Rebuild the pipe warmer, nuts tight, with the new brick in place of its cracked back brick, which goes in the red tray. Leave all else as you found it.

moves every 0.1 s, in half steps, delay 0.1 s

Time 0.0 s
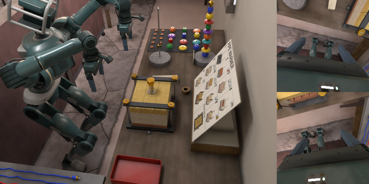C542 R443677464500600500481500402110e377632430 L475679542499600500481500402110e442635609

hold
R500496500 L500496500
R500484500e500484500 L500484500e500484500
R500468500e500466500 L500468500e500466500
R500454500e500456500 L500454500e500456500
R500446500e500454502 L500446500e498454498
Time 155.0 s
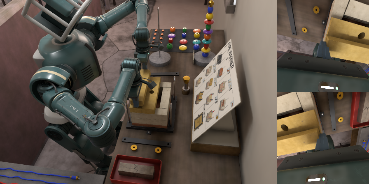C542 R485697443500600498479498402000e459652374 L496697503500600502480502402000e494634577

R581498498 L578496470e515502472
R581498498 L576498470e514500471
R573498499 L570498471
R562502502 L558502474
R540514506 L536514478
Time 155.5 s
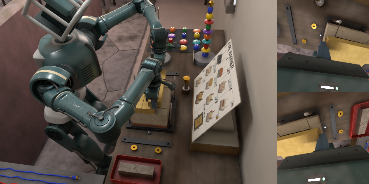C542 R505697439499600498479498402000e463652378 L516697499500600502480502402000e497635570

R520528510 L515526483496502499500
R507534513 L501532485
R501534514 L497534486
R499528515 L493530487
R499522515 L491524487
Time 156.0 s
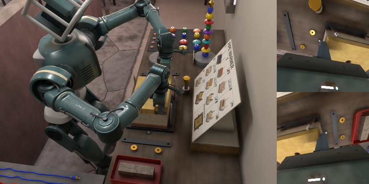C542 R510705437500600498479498402000e464655380 L521705497500600502480502402000e499639568

R499516515 L493516487
R499510515 L495510487
R501504514 L497504486
R501500514
hold
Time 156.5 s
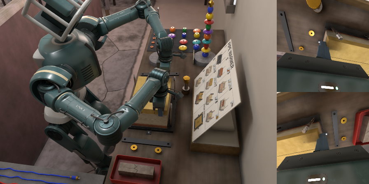C542 R510709437500600498479498402000e464658379 L521709498500600502480502402000e500641568

hold
R499498504 L498500502
R496498493504500499510 L502500520
R490500480502500500506 L503502536
R484504471502500500507 L499504547498498500510e482498540
R476508470 L492510561
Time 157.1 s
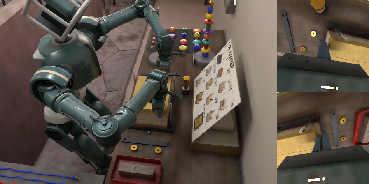C542 R509709435500600499480499402002e462658377 L521709501500600500479500402000e498642572

R468512474500500500513 L487514574500496500519
R460518482 L478518584500494500500
R454522485500502500512 L476520591502494500513
R450522486 L472522593502494500500
R450522486500500502512 L472522592500494500511
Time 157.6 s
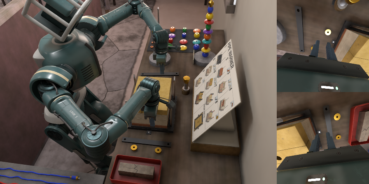C542 R500713429501600500479500402027e453660369 L517713522500600500483500401028e488644590

R450522486e467500476 L474522591500494502500
R452520487500500500506 L475522587502494502506
R463516489 L478516570
R474512491 L484512550502496500500
R485508495 L493508526
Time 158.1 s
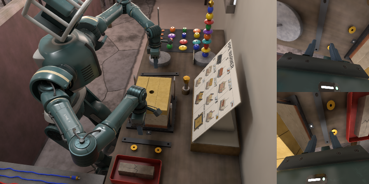C542 R487719426501600500479501402044e444661363 L510719545500600500488500401044e470650607

hold
L500500500
hold
R502502500 L502502500
R510518498 L510518500e507496496
R518536496498500500497 L518536498500500500496e515498493
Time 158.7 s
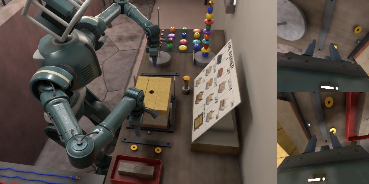C542 R485720425501600500479500402044e443661362 L509720548500600500490500401044e467651609

R527552494 L526552497e525504485
R531564494 L528564498e532512479
R522562496 L520562498e523512485
R510554498 L510554500
R504540499 L502540502
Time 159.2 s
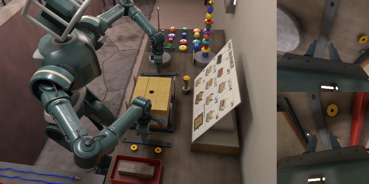C542 R491734424500600499479499402041e446667365 L515734547500600500490500401040e473653605

R502526500 L500526500
L500512500
hold
R500500500 L500500500
R500500500502502500469 L500500500500500500470
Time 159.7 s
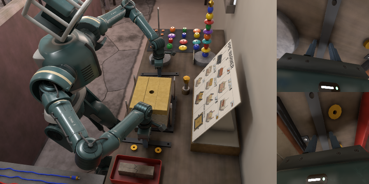C542 R492740424500600499480499402041e446670366 L515740548500600500490500401040e475655603

hold
R500500500500500500500
hold
hold
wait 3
R500486500 L500480500
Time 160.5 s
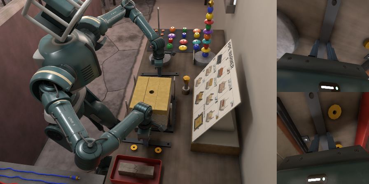C542 R492740424501600500479500402026e446670366 L515740548500600500490500401025e475655603

R500470500 L500456500
R500452500 L502430498498502500500
R498440500 L500412498
R500430500 L500402500500504500500
R500422500 L500396500e484472509
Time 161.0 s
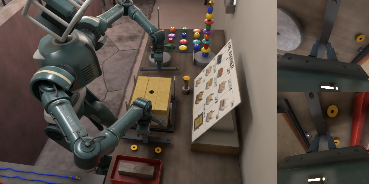C542 R492731424501600500479500402026e446666365 L515727547500600500489500401025e472652606

R500418500 L498394498500504500500e489470504
R498416500 L499396494500504500500
R498418500 L497410484500504500500
R500420502 L494426471500504500500
R501426506 L492448451500504500500
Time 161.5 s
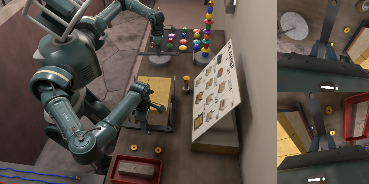C542 R491709424500600500479500402026e446658364 L515700546500600500485500401025e470645606

R505434513 L490464431
R507448523 L484482413500502500500e548464454
R509460533500498500500 L482494402500504500500
R512474547e536482527 L481498398
R514484558e544482538 L481498396498502500500
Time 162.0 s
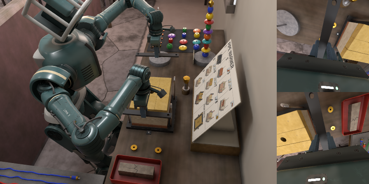C542 R493694429500600500479500402026e451651367 L511692527500600501482501402025e481637595

R515492564 L481496396
R515496564 L481498398498502498500
R513502553 L484500411498504498500
R509504535 L488502433
R504510520 L493510456
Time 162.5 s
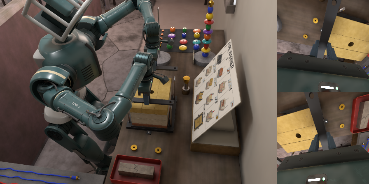C542 R497692445500600500480500402026e463648379 L506692500500600500480500402025e494631574

R502516510 L496518478e508500480
L499514494500500500500
hold
hold
hold
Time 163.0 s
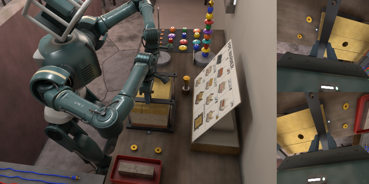C542 R498695447500600500480500402026e464650381 L505695494500600500479500402025e497632568

R500504500 L500504500
R498510500 L500510500
R498514500 L500512500
R500512500500502500500 L500510500
L498506500
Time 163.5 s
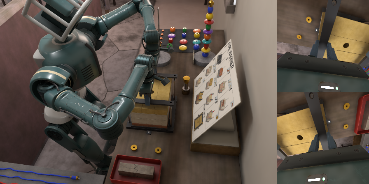C542 R497698448500600500479500402026e464651380 L505697494500600500479500402025e497633568

hold
hold
hold
R500508500 L500506500
R498516500 L500516500500498500500
R498518500 L500520500
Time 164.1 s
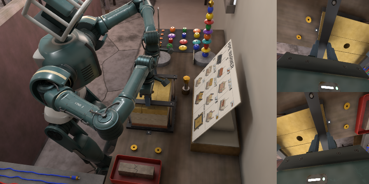C542 R498699447501600500479500402026e464652380 L505699494500600500479500402025e498633568

R500516500500498500500 L500516500
R500512500 L500512500
R500508500500500500500 L500508498
R498504502 L497502496
R501502504 L499502496
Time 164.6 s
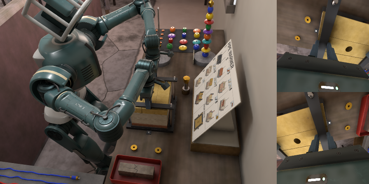C542 R498703448501600500480500402026e464654380 L505703494500600500480500402025e498635568

L502502498
R504502499 L504502499
R504502497 L504502501
R501502496 L505502503
R497502495 L503502505
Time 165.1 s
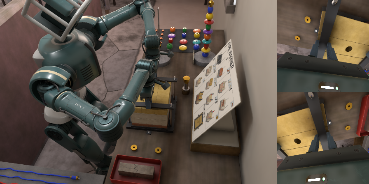C542 R498703448501600500480500402026e464654380 L505703494500600500480500402025e498636568

L499502506
R496502499 L497502505
R494502501 L496502501
R495502503 L496502499
R497502505 L495502497
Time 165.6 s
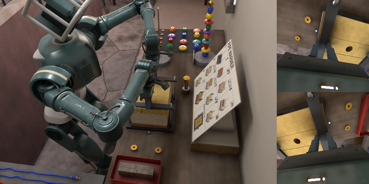C542 R497703447501600500480500402026e464654380 L505703494500600500480500402025e498636568

R498502502 L498502498
R500502502 L502502500
R500502500
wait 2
R500498500 L500498500
hold
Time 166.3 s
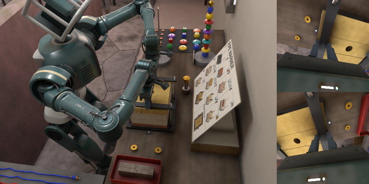C542 R497703447501600500479500402026e464654380 L505703494500600500480500402025e498636568

hold
hold
R500500500500500500514 L500500500500500500514
hold
hold
hold
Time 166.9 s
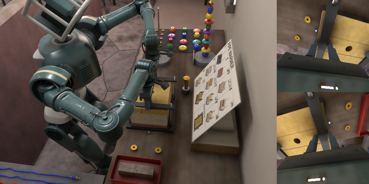C542 R497703448501600500479500402040e464654380 L505703494500600500480500402039e498636568

R500498500 L502494502500496500500
R500490500 L503476504500490500500
R500482500 L506464507500470500500
R497474496 L511468514500436500503
R494472491 L516478519498408500500e487480517
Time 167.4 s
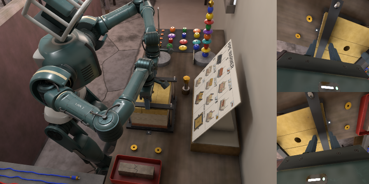C542 R497701447501600500479500402040e464653380 L506699495500600500491500400039e497634569

R491478486 L519488523498398500500e487482517
R485486478500500500503 L519496523498398502500e489488515
R479492469 L519500523500396502500e489490517
R476496462500500500503 L517500523500396500503e489488515
R470498455 L517500523500396500500
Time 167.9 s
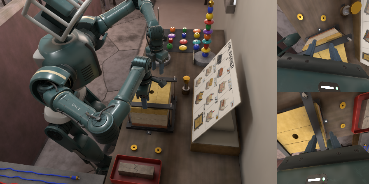C542 R494696443501600500479500402043e460651376 L511696500500600500574500433042e494630573

R467500450 L519500523500396500500
R465502448 L519502521500396500500
R465504448500500502504 L516504519500396500500e490488510
R465508450 L517506521500396500500e490488510
R468514453 L516508519500396500503e492492510
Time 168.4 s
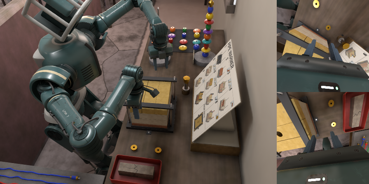C542 R485696429501600500479501402048e447652365 L515696506500600500597500525045e492627576

R474520460 L514512518498396498500e493494507
R479528466498500500500 L514516518500396498500e495494505
R482534471 L511520516500398500500e496496503
R485542478 L511528512500396500500e500498498
R491550486 L508534511498396500500e501500496
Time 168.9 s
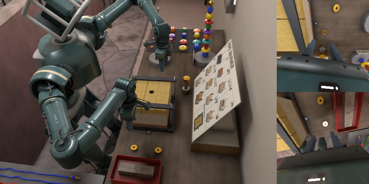C542 R478702419500600500479500402048e434655358 L519700511500600500533500595048e490626578

R494558489 L507544507498396500500e505506495
R497562495 L505554503500396500500e514526497
R502560498 L502562502500396500500
R502554500 L500566502498396500500e516540499
R500544500 L500562500498398500500e514540499
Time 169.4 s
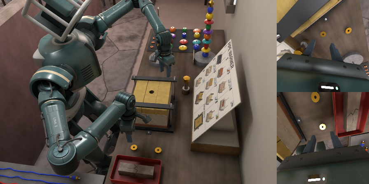C542 R477718416500600500480500402048e430660357 L521713513500600500439500580048e493630577

R500532500 L500556500500408500500e513528491
R500522500 L500544500500430500500e510514488
R500510500 L500522500500464500500e505508495
Le500502502
hold
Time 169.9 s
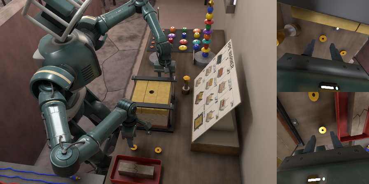C542 R477726416500600500480500402048e430663357 L521726513500600500402500521048e496637575

hold
R502520500500500500497 L498518500500500500497
R502540500500500500496 L498538502500500500495
R502550502 L500550502e509536496
R502548502 L500550502e508544500
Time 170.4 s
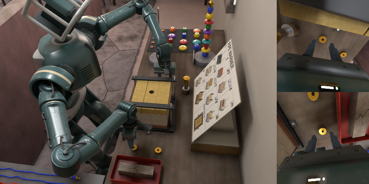C542 R477730416500600500480500402044e431665357 L520730513500600500402500520043e496639575

R502540500 L498542502e505538503
R500530500 L500530500e504528499
R498516500 L500514500e502516500
R500504500 L500504500
hold
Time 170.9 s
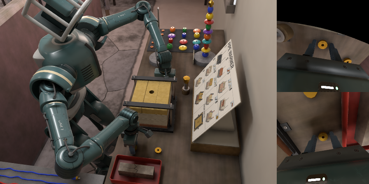C542 R477740416500600500480500402044e432669358 L521739513500600500402500521043e498647575

R500498500500500500474 L500500500500500500474
L500500500
R500500500
hold
hold
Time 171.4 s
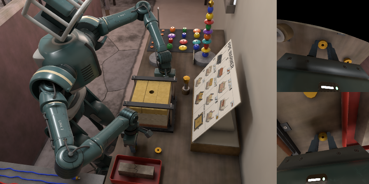C542 R477739416500600500480500402027e432669358 L520739513500600500402500521027e498647575

hold
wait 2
R500480500 L500482500
R500458500 L500464500
R500438500500494500500 L500446500
R498424500500490500500 L500432500
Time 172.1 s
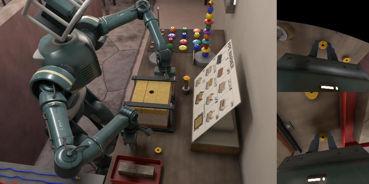C542 R477735416500600500480500402027e431667358 L520736513500600500402500521027e497645576

R500410500500486500500 L500418500500498500500
R498402500500484500500e502458498 L500412500
R498398500500484500500 L500408500
R498398500500480502500 L500408500500498500500e483458508
R500402500500468502500 L498408500e483458506
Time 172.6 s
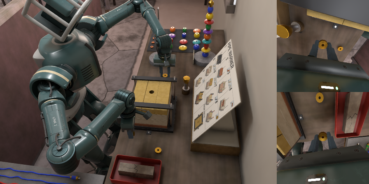C542 R477710416501600500492500400027e430657357 L521714513500600500402500520027e493636580

R500408502500458500500 L500410498500496500500e484464503
R498426511500456500500 L501418496e487468498
R496446521498458500500 L503430493500496502500
R496468540498458500500 L507450482500496502500
R494484560500456500500 L512466469500494500500
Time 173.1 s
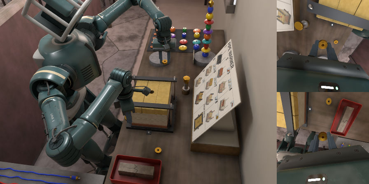C542 R476688419501600500528500404027e434649358 L521691513500600500401500517027e489627580

R490494580500450500500 L519482451500494500500
R488498592500444500500e577486549 L526492436500494500500
R489500596500444500500e582486561 L530500427500494500500
R489500594500446502500e576486562 L529500425500494498500
R489502576502456502500e559494557 L522500438498494498500
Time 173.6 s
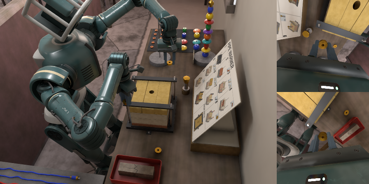C542 R474686440501600499570499429027e453646370 L526686498499600501401499511027e495624566

R493502555502470500500 L516500458
R496500529502484500500 L510500478
L503500493
hold
hold
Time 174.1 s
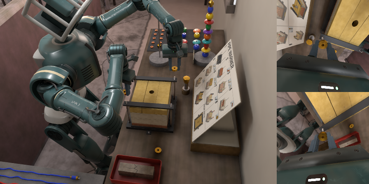C542 R472686453500600500586500448027e463645380 L530686488500600500400500508027e498624556

R500514500500498500500 L500514502500496500500
R500528500500494500500 L500530502500494500500
R502536500500492500500 L500538502500494500500
R500536500500492500500 L500536502500494500500
R500528498 L500528502
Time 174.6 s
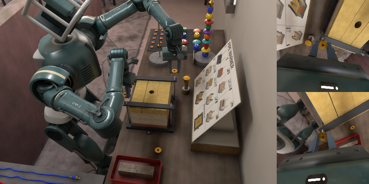C542 R472691453500600500587500451027e463648379 L530691489500600500400500505027e498626556

R500520498 L500520502
R500514500 L500514500
R500512500 L500512500
R500508500500498500500 L500508500
hold
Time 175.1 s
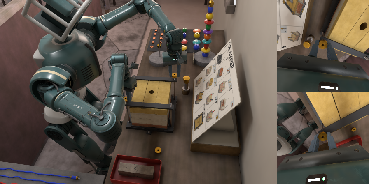C542 R472697453500600500588500453027e463652379 L530697489500600500400500503027e499628556

hold
hold
R500504500 L500504500
R500510500 L500508500
R500512500 L500512500
R500510500500508500500 L500510500502508500500
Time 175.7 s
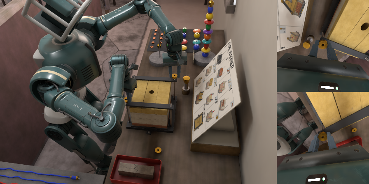C542 R472698453500600500589500454027e463653379 L530698489500600500400500503027e499629556

R502506500500548500500 L500506500502546500500
R502506500500588500500e498490498 L498504500500588500500
R502506500500606500500 L498504500502606500500e503514505
R502506500500612500500 L498504502502610500500
R502506500500612500500 L498504502502612500500
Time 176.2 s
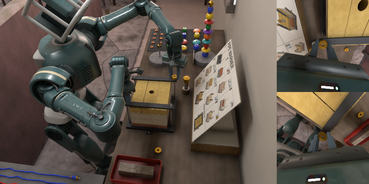C542 R472699453500600500552500415027e463651378 L530699489500600500416500555027e500632557

R502506500500612500500 L498504502502612500500
R502506500500612500500 L498504502502612500500
R502506500500614500500 L498504502502612500500
R502506500500614500500 L498504502502612500500e502508502
R502506500500612500500 L498504502502612500500
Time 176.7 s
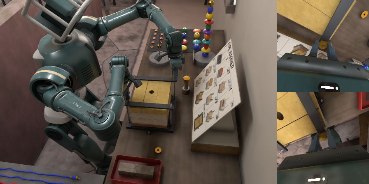C542 R472699453500600500452500412027e463649378 L531699488500600499505501600027e501636558

R502506500500612500500 L499504504504612499500
R502506500500612500500 L499504504504612499500
R502506500500612500500e498490500 L499504504504612499500
R502506500500612500500 L499504504504610499500
R502506500500614500500 L499504504504612499500
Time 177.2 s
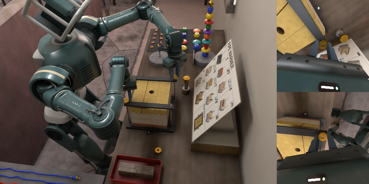C542 R472699453500600500400500497027e462647378 L530699488500600499589500546027e502639559

R502506500500612500500 L499504504504612499500
R502506500500612500500e498486498 L499504504502612500500e500504500
R502506500500612500500 L499504504502612500500
R502506500500612500500 L499504504502612500500
R502506500500612500500 L499504504502612500500
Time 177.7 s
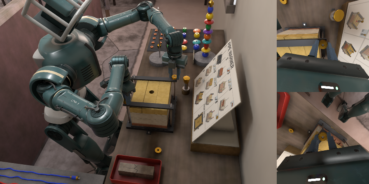C542 R472699453500600500447500585027e462644378 L530699488500600499584500446027e502641559

R502506500500612500500 L501504504502610500500
R502506500500614500500 L501506504502610500500
R502506500500614500500 L501506504502612500500
R500506500500612500500e498484502 L501506504502612498500e498502502
R500506500500612500500 L501506504502612498500
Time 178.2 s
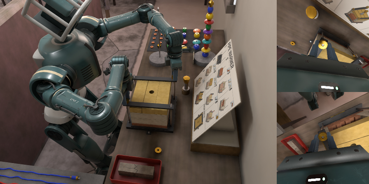C542 R472699453500600500547500588027e461641378 L530699488500600499496499400027e503644559

R500506500500604500511 L501506504502604500511
R502506500500564500500 L501506504502564500500
R502504502500524500500 L500504502502522500500
hold
R498498500500492500500 L500498500500492500500
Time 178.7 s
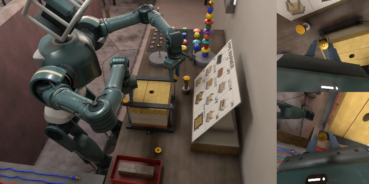C542 R472700453500600500593500536038e461639379 L530700489500600500432500427038e503645559

R500498500500452500500 L500500500500454500500
R500500500500412500500 L500500500500412500500
R500502500500394500500e502508500 L500500500500394500500
R500500498500390500500 L500500500500390500500
R500500500500388500500 L500500500500390500500e498490500
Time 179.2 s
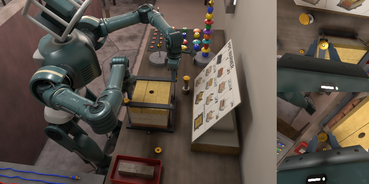C542 R472700453500600500561500579038e461641378 L530700489500600500480500402038e503644559

R500500500500388500500 L500500500498388500500
R500500500500390500500 L500500500498390498500
R500500500500390500500 L500500500500390500500
R500502500500390500500e500506500 L500500500500390500500e499486496
R500502500500388500500 L500500500500388500500
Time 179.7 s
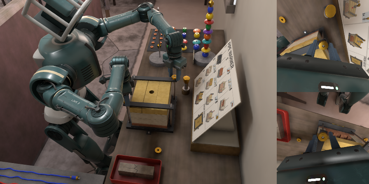C542 R472700453500600500462500593038e462644378 L530700489500600500574500433038e502642559

R500500500500388500500 L500500500498388500500
R500500500500390500500 L500500500498390500500
R500500500500390500500 L500500500500390500500
R500500500500390500500e500506500 L500500498500390500500e499488496
R500500500500388500500 L500500498500388500500
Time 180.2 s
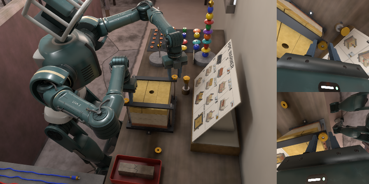C542 R472700453500600500401500514038e462647378 L530700489500600500595500531038e502640559

R500500500500388500500 L500500500498388500500
R500500500500390500500 L500500500498390500500e498488498
R500500500500390500500 L500500500500390500500
R500500500500390500500e500504500 L500500500500390500500
R500500500500390500500 L500500500500390500500
